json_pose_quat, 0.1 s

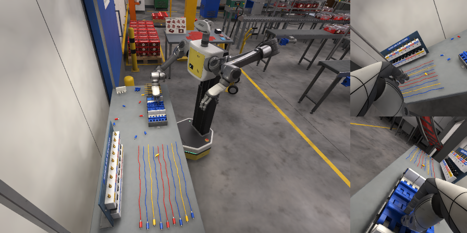R 504 3 84, -1 3 -100, 39 92 2, 0, tips 17 39 134, 18 57 136, 7 48 68, -11 46 60. L 404 540 403, 0 0 -100, -100 0 0, 104, tips 9 10 133, 25 -112 135, 6 -113 135, -11 -113 131. Base. Camera 1055 1142 1066, -41 -61 -68, -86 51 5
{"right": {"position": [0.504, 0.003, 0.084], "rotation": [0.009, -0.201, -0.979, -0.011], "gripper": 0.000, "thumb": [0.017, 0.039, 0.134], "index": [0.018, 0.057, 0.136], "middle": [0.007, 0.048, 0.068], "ring": [-0.011, 0.046, 0.060]}, "left": {"position": [0.404, 0.540, 0.403], "rotation": [0.001, 0.707, -0.707, 0.002], "gripper": 0.104, "thumb": [0.009, 0.010, 0.133], "index": [0.025, -0.112, 0.135], "middle": [0.006, -0.113, 0.135], "ring": [-0.011, -0.113, 0.131]}, "base": [0.000, 0.000, 0.000]}

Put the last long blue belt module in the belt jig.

{"right": {"position": [0.504, 0.002, 0.079], "rotation": [0.008, -0.201, -0.980, -0.011], "thumb": [0.020, 0.059, 0.127], "index": [0.022, 0.038, 0.127], "ring": [-0.011, 0.047, 0.060]}, "left": {"position": [0.405, 0.540, 0.403]}}
